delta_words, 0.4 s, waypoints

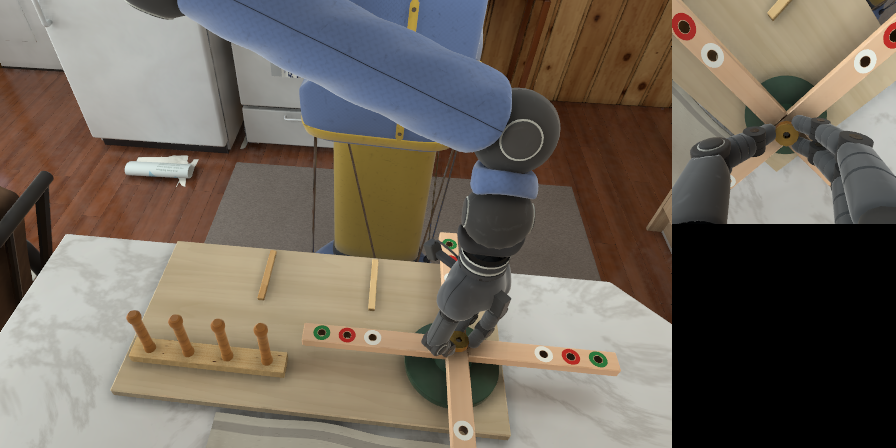R 181 661 395, 0 100 0, 80 0 61, 18, tips 0 -20 175, 15 19 177, -15 21 177. Base. Camera 764, 0 72 69, 100 0 0

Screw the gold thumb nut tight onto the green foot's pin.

R left 1 away 1 cw 47 close 15t500520491i500484493m500483493 B500500500
